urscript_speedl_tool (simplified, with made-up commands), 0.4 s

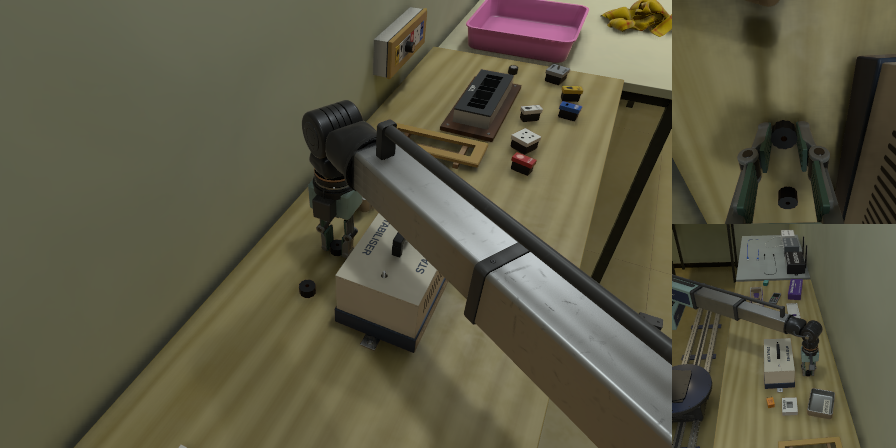R -14 622 645, 0 100 0, 88 0 -47, 26. Camera 639, -2 67 75, 100 3 0

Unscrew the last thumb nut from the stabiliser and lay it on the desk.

speedl(in_tool([0.000, 0.000, 0.000, 0.00, 0.00, 0.00]), a=5)
rq_move(154)
